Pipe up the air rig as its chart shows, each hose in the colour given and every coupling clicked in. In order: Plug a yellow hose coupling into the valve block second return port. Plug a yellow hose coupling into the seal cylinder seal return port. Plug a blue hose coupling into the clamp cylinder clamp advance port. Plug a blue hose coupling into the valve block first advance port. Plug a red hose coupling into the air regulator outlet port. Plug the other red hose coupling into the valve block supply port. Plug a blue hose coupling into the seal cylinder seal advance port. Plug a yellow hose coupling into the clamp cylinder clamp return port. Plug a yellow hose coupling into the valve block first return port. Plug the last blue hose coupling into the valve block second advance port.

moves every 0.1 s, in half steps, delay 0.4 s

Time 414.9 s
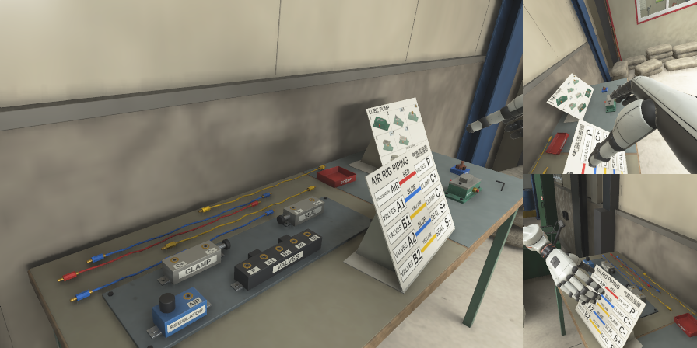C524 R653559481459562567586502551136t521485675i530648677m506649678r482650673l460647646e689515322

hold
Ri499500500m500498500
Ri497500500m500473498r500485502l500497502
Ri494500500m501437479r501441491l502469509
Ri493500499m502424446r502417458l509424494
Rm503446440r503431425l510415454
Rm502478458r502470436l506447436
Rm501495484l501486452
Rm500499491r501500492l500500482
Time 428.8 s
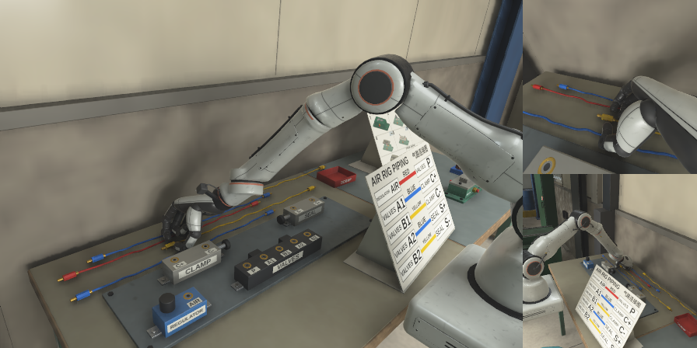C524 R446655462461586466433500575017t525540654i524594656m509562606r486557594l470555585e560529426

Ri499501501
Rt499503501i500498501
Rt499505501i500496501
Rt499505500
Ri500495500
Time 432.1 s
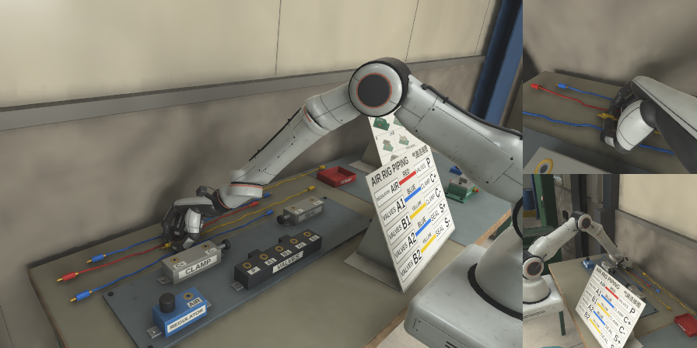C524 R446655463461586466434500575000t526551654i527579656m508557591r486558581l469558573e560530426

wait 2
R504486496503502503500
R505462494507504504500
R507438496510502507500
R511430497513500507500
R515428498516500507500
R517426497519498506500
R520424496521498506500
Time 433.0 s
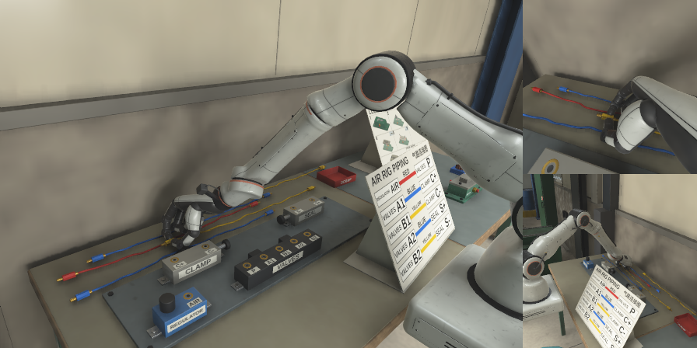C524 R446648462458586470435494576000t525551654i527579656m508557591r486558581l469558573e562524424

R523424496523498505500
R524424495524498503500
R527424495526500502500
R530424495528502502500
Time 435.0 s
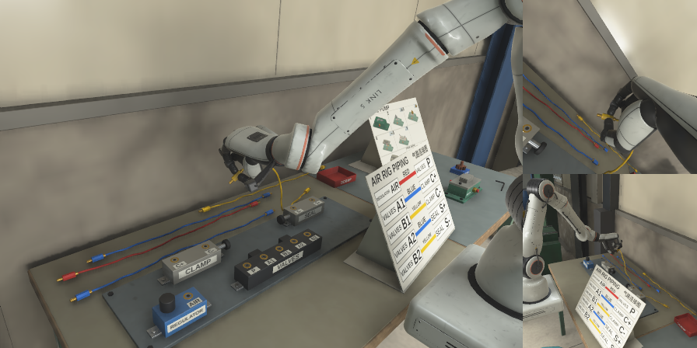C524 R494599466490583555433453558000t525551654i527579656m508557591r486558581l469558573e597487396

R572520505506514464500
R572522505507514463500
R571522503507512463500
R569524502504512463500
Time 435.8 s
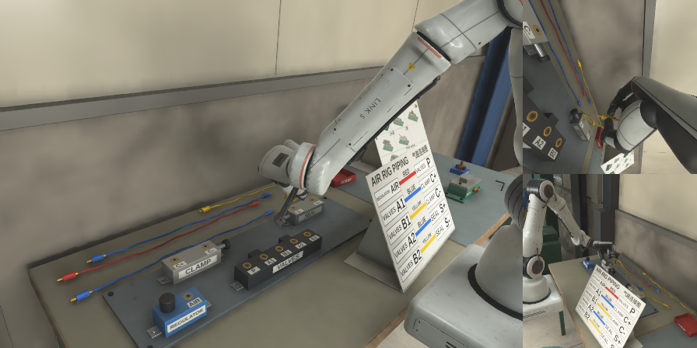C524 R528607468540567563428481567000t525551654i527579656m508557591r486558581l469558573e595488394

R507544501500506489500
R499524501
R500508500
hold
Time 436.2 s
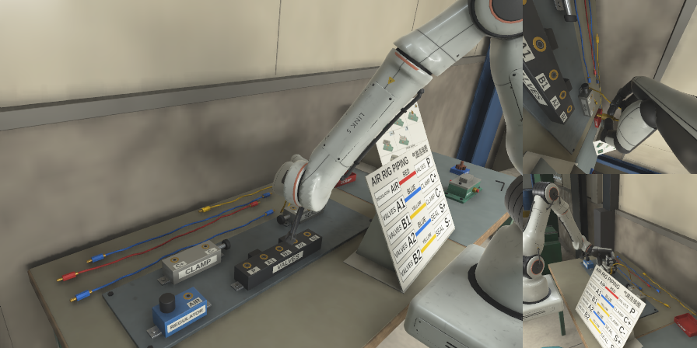C524 R542615468561554559431499572000t525551654i527579656m508557591r486558581l469558573e587491395

hold
hold
hold
hold
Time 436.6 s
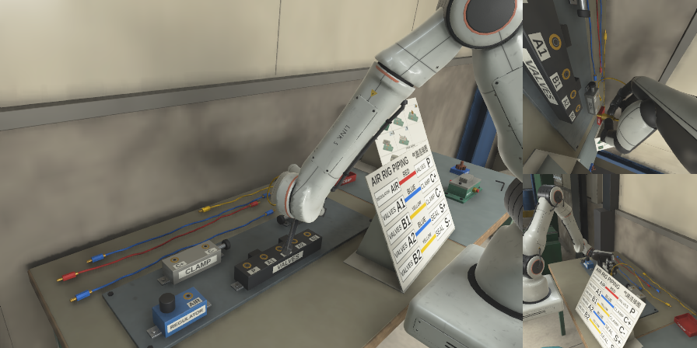C524 R541620468563552558432501574000t525551654i527579656m508557591r486558581l469558573e581495397

hold
hold
hold
hold
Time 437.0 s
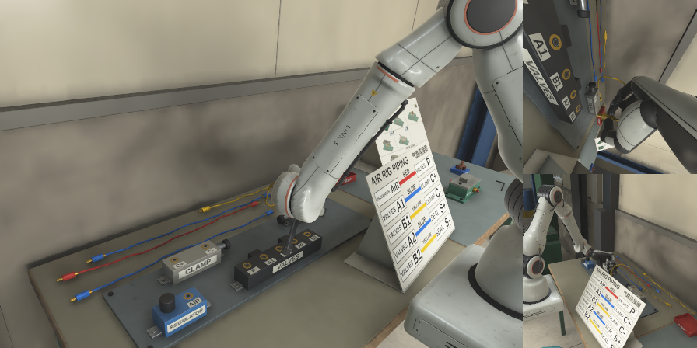C524 R541620468563552558432501574000t525551654i527579656m508557591r486558581l469558573e581495397

R503516503504500501500
R504536504510500501500
R504548507513500501500
R504548507513500501500
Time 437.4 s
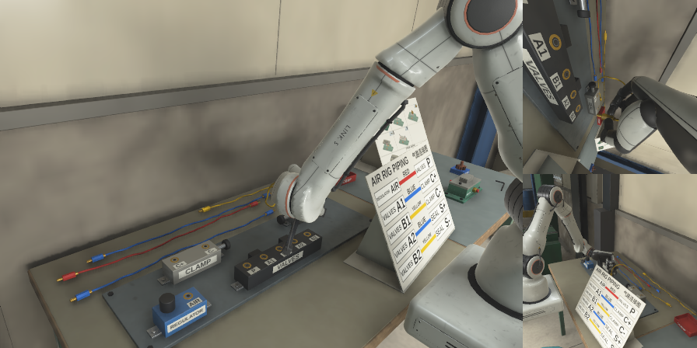C524 R541620468563552558432501574000t525551654i527579656m508557591r486558581l469558573e581495397

R504538504510498501500
R504526501
R504518501501500501500
R503514500501500501500
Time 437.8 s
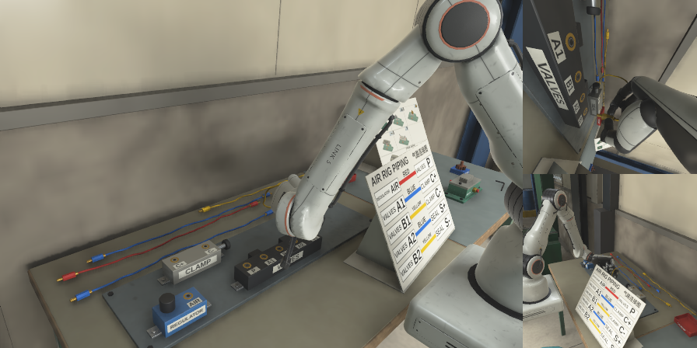C524 R542627470563548561433495574000t525551654i527579656m508557591r486558581l469558573e574501398

R503514500
R503512500
hold
R503504503
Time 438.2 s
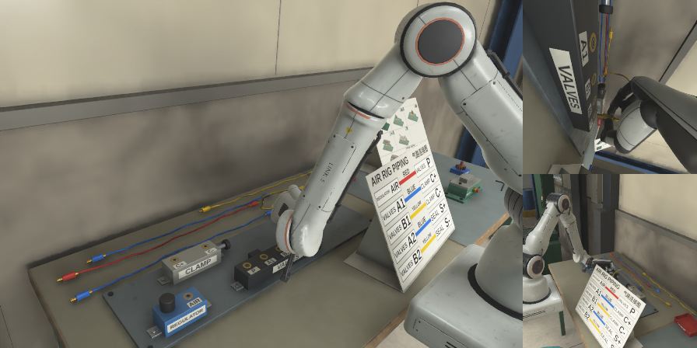C524 R542633470563546563433492573000t525551654i527579656m508557591r486558581l469558573e567506399

hold
hold
R504508501504500504500
R504514501510500510500
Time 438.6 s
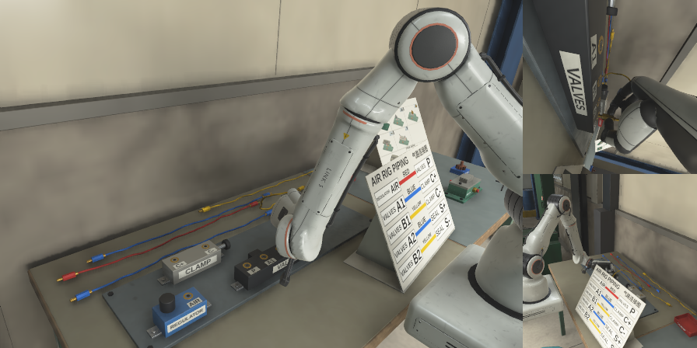C524 R542635470562546563432492573000t524551654i527579656m508557591r486558581l469558573e566508399

R504518501512500511500
R506518503510500510500
R510518504508502512500
R510518504505502515500
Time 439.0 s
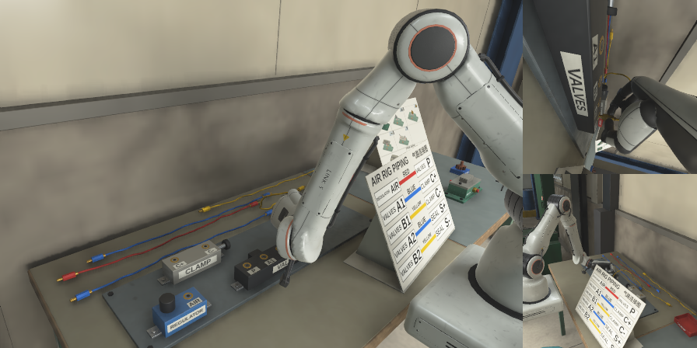C524 R542636470561546564432489573000t524551655i527579656m508557591r486558581l469558573e565509399

R504518501510500504500
R501514501517500491500
R500514503507500484500
R502512504491500486500
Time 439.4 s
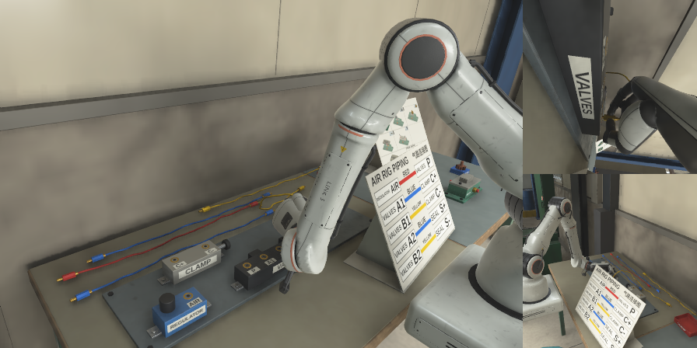C524 R542638470557548567434478572000t520551654i527579656m508557591r486558581l469558573e562512399

R503510506490500496500
R506510505495502509500
hold
hold
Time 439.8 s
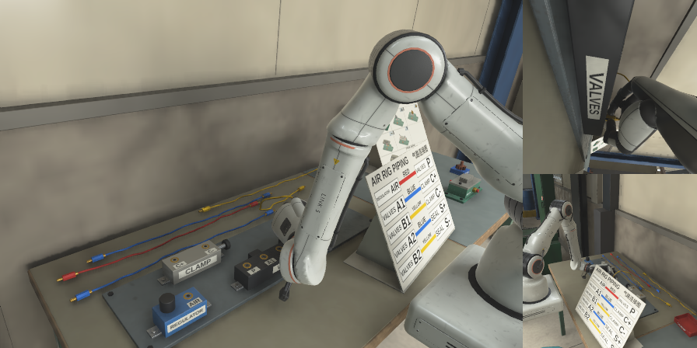C524 R542639470559541569432478570000t519551654i527579656m508557591r486558581l469558573e558516398

R504510504
hold
R504508504
R504504504496500496500
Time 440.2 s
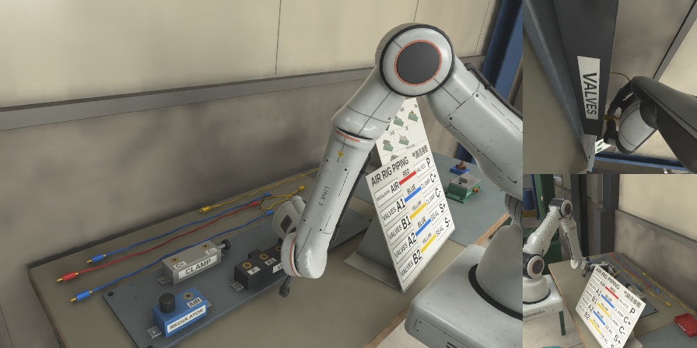C524 R542639470558545568433479571000t519551654i527579656m508557591r486558581l469558573e561514398

R502498504491500492500
R502492504490500490500
R500490503491500492500
R501492501494500495500
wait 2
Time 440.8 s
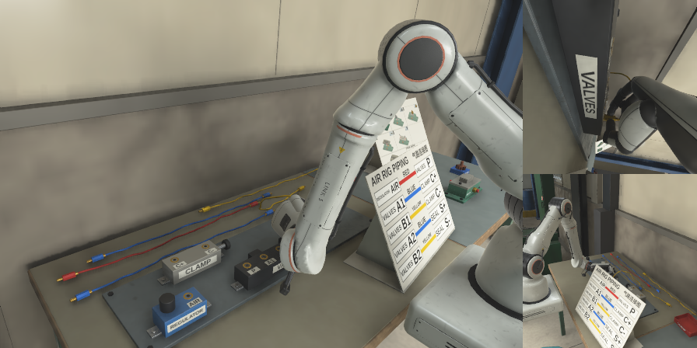C524 R542638470560546566432484572000t520551654i528578656m508557591r486558581l469558573e562513399

R500500500t504517492i502485491
R501506499t501506497i500494497
R503508500499502501500t500499500i499500500
R503508500t500498500i498501500
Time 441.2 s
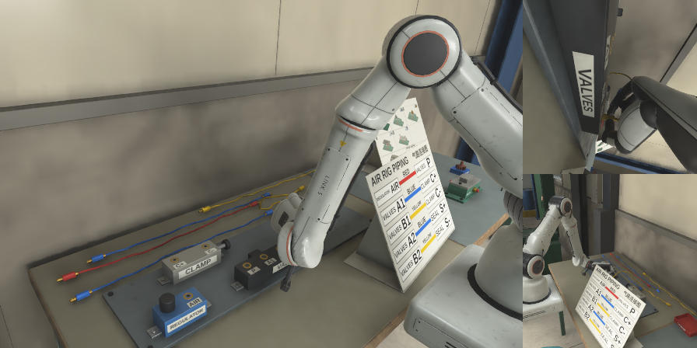C524 R542638470561546564432490572000t522551654i528578656m508557591r486558581l469558573e563511399

R504502501t501498500i499502500r501500500l499500500
R506498500t501498500i499503500
R506496500t502495500i499508500m500501502r500500502l500499502
R501496499t502489501i498514500m501502507r500499503l501498505
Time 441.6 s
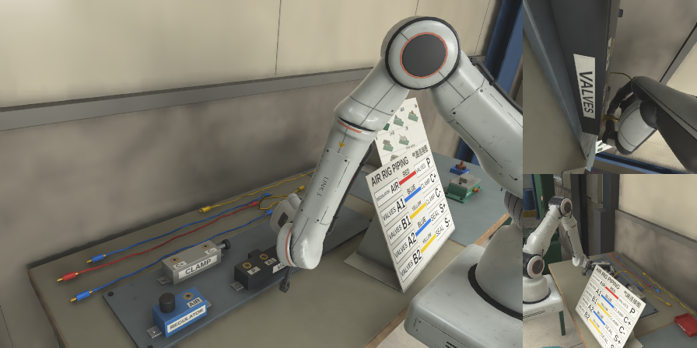C524 R541638470561546564432489573000t521549654i528579656m508557591r486558581l469558573e563511399

R491492489t501492500i497511500m501501508r499501506l501499504
R482486478t501497500m501501508r500499506l502497505
R476480473i499501500m500503507l502498504
R476474473m500503506r500500503l501498504
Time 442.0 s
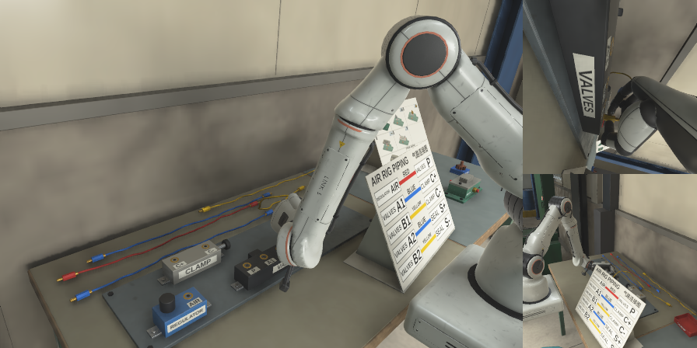C524 R542638470562546564432489573005t523545654i527585656m508558592r486558582l468558574e563511399

R473462470r500500503
R472448471r500500503l500500502
R481432488499500501500r500500503l500501502
R493418513497500503500r500500503
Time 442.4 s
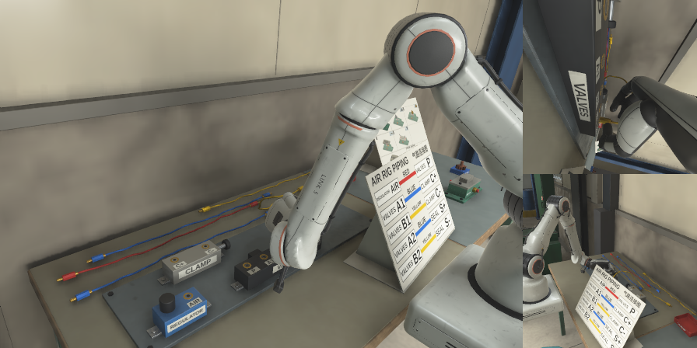C524 R537635465561546564432489573016t524539655i524594656m509560603r486557589l470554581e564510396

R505430554494500503500l500501502
R507454586492502503500
R508476606490502505500
R508488609492500506500
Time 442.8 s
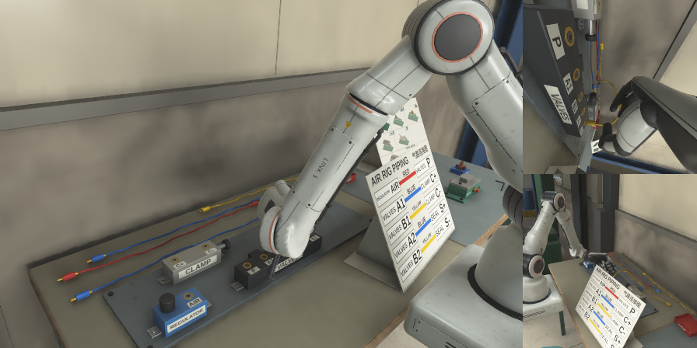C524 R532620462560547564432489572017t524540655i524594656m509561605r486557593l470555584e572501393

R509498607492498506500
R512504607493496507500
R515510607493494507500
R517514608493492507500
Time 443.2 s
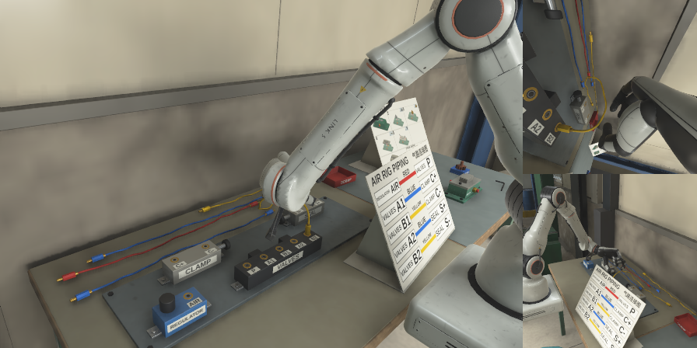C524 R533614480560553560433492574017t524540655i524594656m509561605r486557594l470555585e579497400

R519518608492492509500
R521520607492492509500
R522520603492492509500
R522520603492490509500
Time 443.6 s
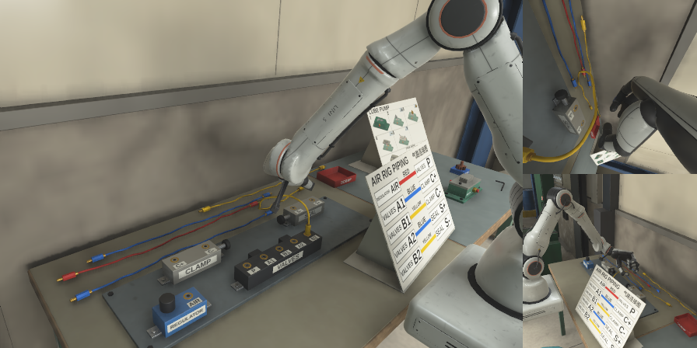C524 R535616503558558557432495573017t524540655i524594656m509561605r486557594l470555585e582498410

R525522605492490509500
R528526605493490510500
R529532601493490510500
R529536595493488507500
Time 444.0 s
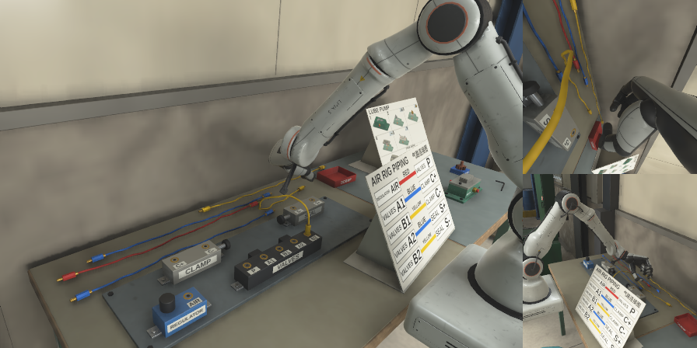C524 R538620525553564555429497570017t524540655i524594656m509561605r486557594l470555585e585501422

R527550585493488507500
R524562569493490507500
R514562538495494506500
R506550511497496503500
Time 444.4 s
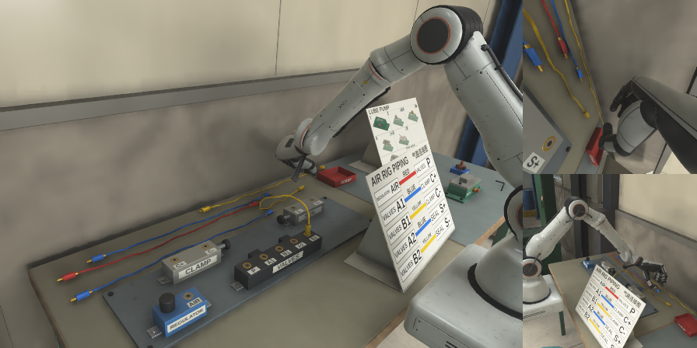C524 R543627548546570554425499566017t524540655i524594656m509561605r486557594l470555585e588506434

R500528497
hold
hold
hold
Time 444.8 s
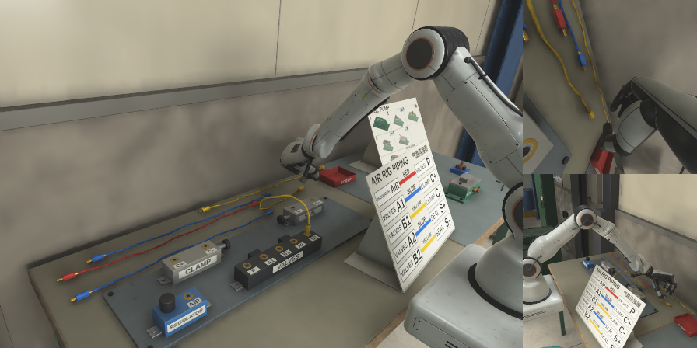C524 R547639560541574552422500562017t524540655i524594656m509561605r486557594l470555585e590516446

hold
hold
R500500497
hold
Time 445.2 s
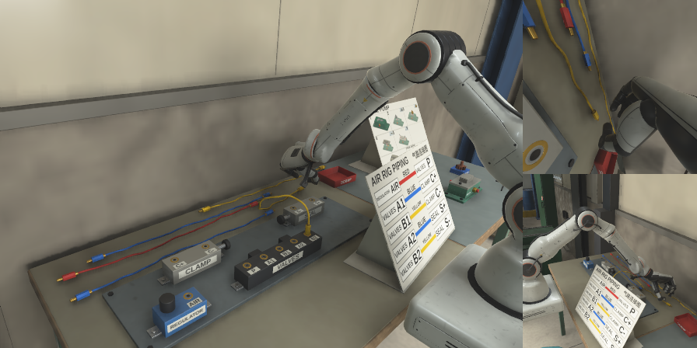C524 R547641559541574553421500561017t524540655i524594656m509561605r486557594l470555585e590517447

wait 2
R500518506
R499536513
R499540513
R499528510500498500500
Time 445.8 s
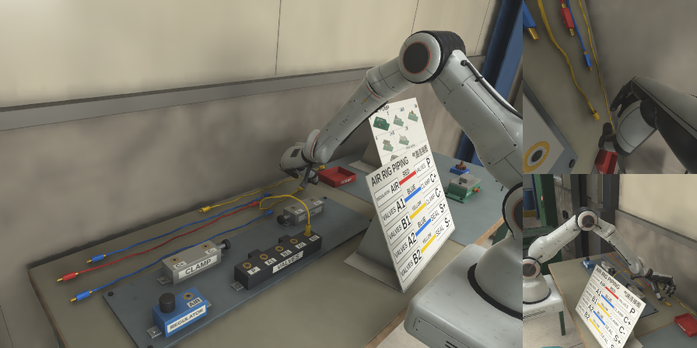C524 R546642559541574553421500561017t524540655i524594656m509561605r486557594l470555585e589518447

R502524504
R501522501
R501520499
R500516500
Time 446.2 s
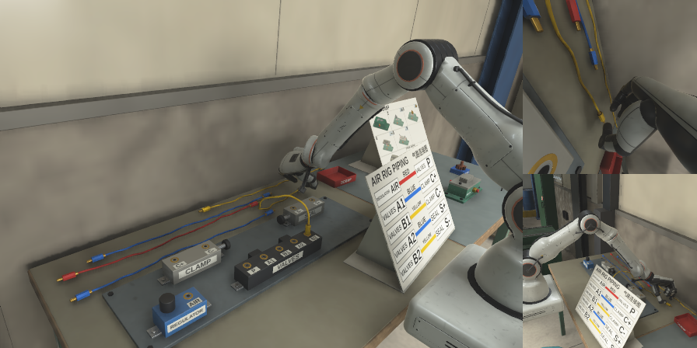C524 R546648562541574553421500562017t524540655i524594656m509561605r486557594l470555585e588523450

R501510499
hold
hold
Rt501504501i500496501
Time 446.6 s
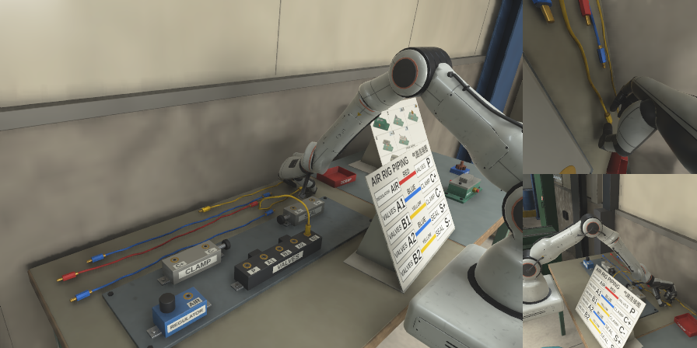C524 R546653562541574553421500561017t524540655i524594656m509561605r486557594l470555585e587526452

hold
Rt501504500
R503508497t501503500i500495500
Ri501495500
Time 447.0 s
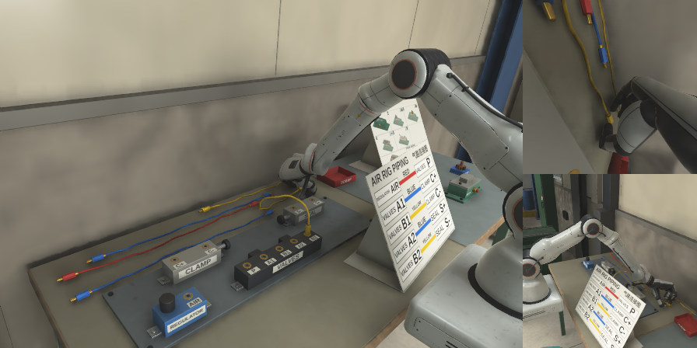C524 R546653563540574553421500561015t523540654i524593656m509561605r486557594l470555585e587527452

Rt501502500i501495500
Rt501503500i501495500
Ri501495500
Rt500503500i500495500
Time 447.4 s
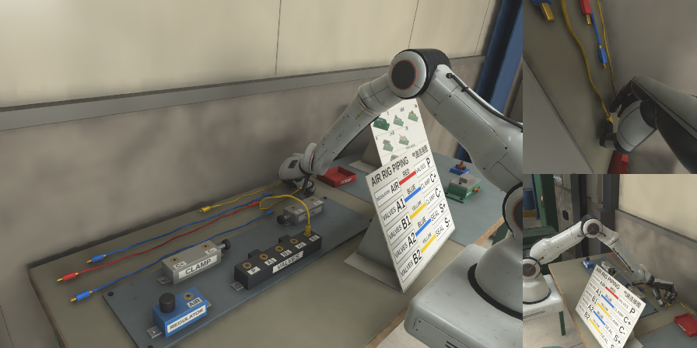C524 R545653563540574554420499561010t524544655i525590657m509561605r486557594l470555585e587527452

Rt500503500i500495500
Rt500503500i500495500
Rt501503500
Rt501503500i501495500
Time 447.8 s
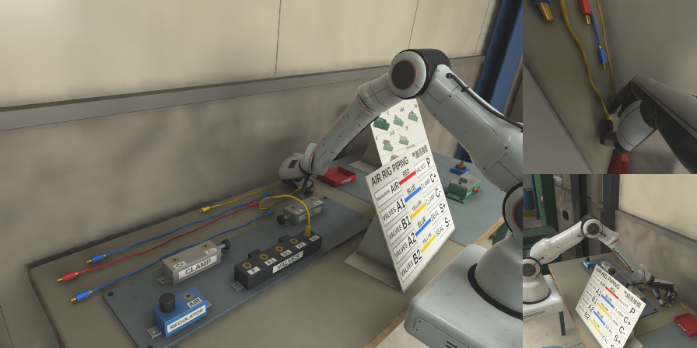C524 R545653563540574554420499561005t524547655i525586656m509561605r486557594l470555585e587527452

R505510494t501499500
Rt501507496i501493496m500501498r500500498l501500498
Rt502515492i503485492m500500496r500500496l501500496
Rt503523488i504480488m500500495r500500496
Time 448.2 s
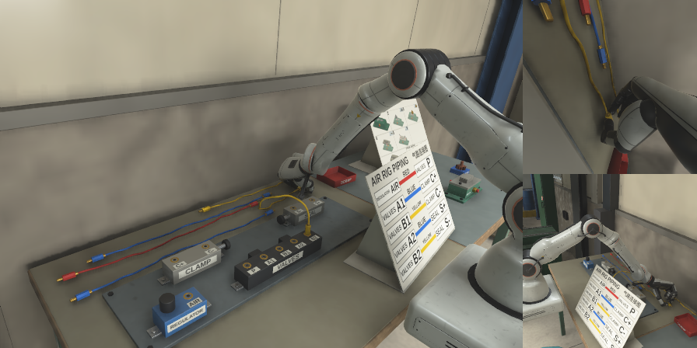C524 R545653563540574554420499561001t524550655i525583657m509561605r486557594l470555585e587527452

Rt503522489m500500495r500500496l501501496
Ri504479488m500500495r500500496l501501496
Rt504522488m500500496r500500496
Ri504479488m500500496r499501496l500501497
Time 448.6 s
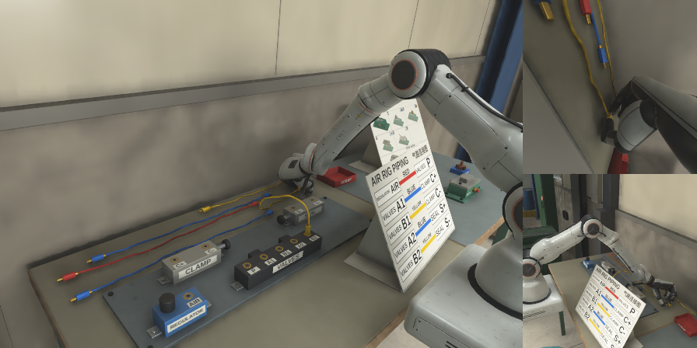C524 R546653563540574554421499561000t524551654i526581656m509562602r486557591l470555582e587527452

Rm500500496r499501496l500501497
Rm500500496r500501496l500501497
Rm499495497
hold
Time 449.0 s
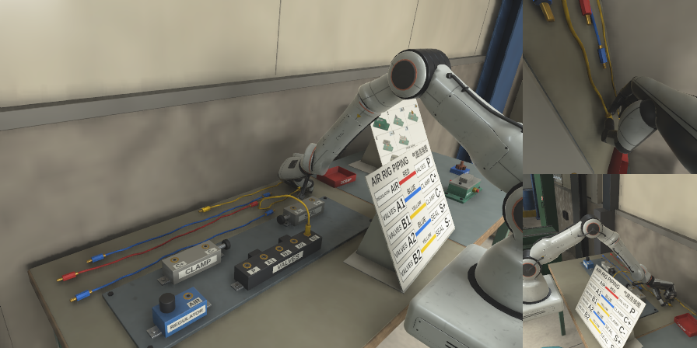C524 R546653563540574554420499561000t523551654i526582656m509562596r487557586l471556578e587527452

hold
hold
hold
hold
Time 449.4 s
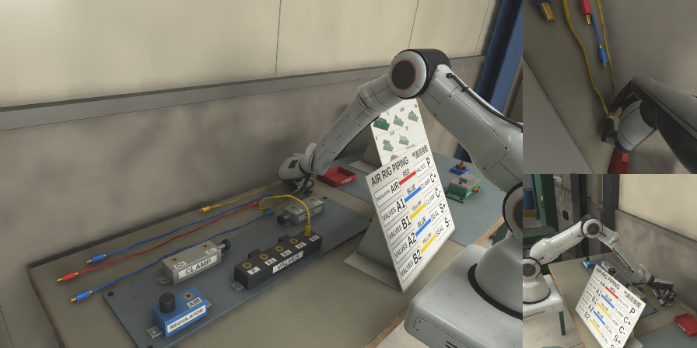C524 R546653563540574554420499561000t523551654i526582656m509559591r486558582l470558574e587527452

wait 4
R504490496
R504470496496498502500
R501446496492494509500
R497438489484492515500
R494450483478490518500
R492464482475490518500
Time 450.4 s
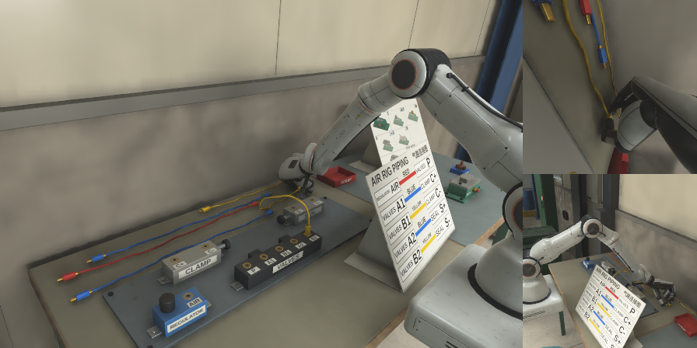C524 R546653562540575553421500561000t524551654i526581656m508557591r487558582l470558574e587526452

R494476478472490518500
R492476476472490518500
R492480476472490515500
R493482475472490515500
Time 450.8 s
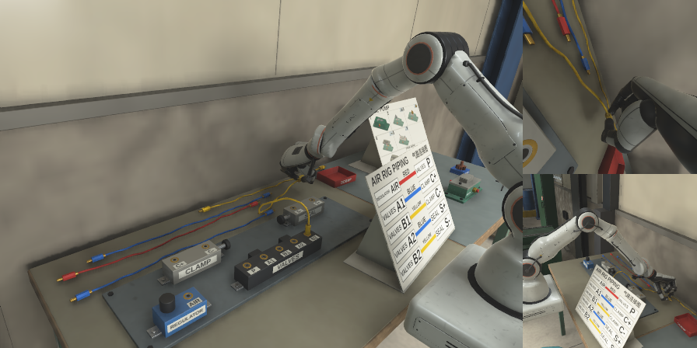C524 R544642560530583547417499556000t524551655i526581656m508557591r487558582l470558574e593517449

R493482472471490517500
R493480472471490517500
R495480470469490515500
R496480469469490512500
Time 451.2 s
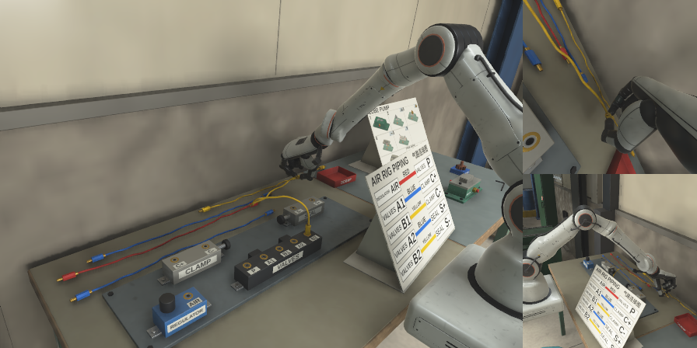C524 R541638555518593532413499550000t524551655i526581656m508557591r487558582l470558574e598514449

R495480468469490512500
R495482468469490512500
R496482469469490512500
R496480466469490512500
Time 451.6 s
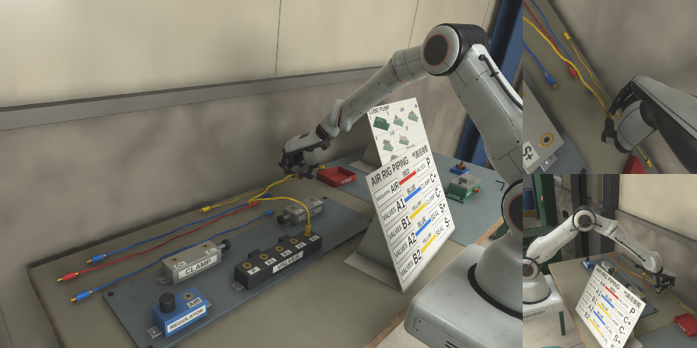C524 R539635548506599513410500543000t524551655i526581656m508557591r487558582l470558574e602514451

R497480465468492511500
R496480463469490510500
R496480466469490510500
R497482465466490510500
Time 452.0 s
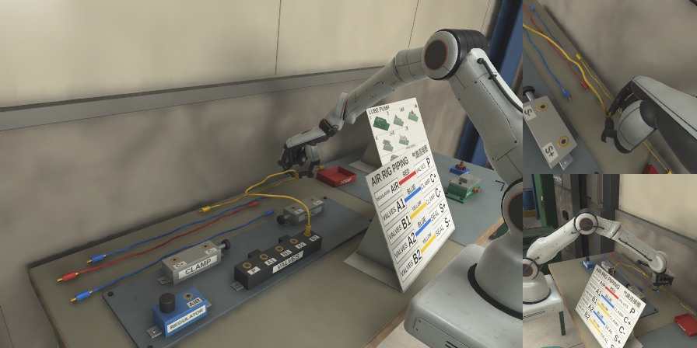C524 R538632540498600492407501536000t524551655i526581656m508557591r487558582l470558574e604517454

R497482465466492510500
R496484463468492508500
R496486463468490508500
R496490466468490508500
